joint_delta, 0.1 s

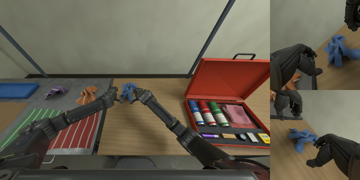R joints 27 13 -45 98 2 -66 35, 554 -9 80, 20 5 -98, 94 25 21, 50, tips 13 8 105, 18 70 105, 4 71 105, -10 71 102, -23 72 92. L joints 40 40 -66 104 -4 -61 74, 577 149 82, 37 1 -93, -93 -1 -37, 40, tips 12 -13 105, 18 -66 105, 3 -66 105, -10 -66 102, -23 -68 91. Torso joints 769. Base. Head 0 49. Camera 132 1 636, 66 0 -75, 0 -100 0

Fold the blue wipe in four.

R500500500500500500500501t500500500i500500500m500500500r500500500l500499500 L507499501488528514491492t501493500i500505500m500505500r500505500l500507500 E501500
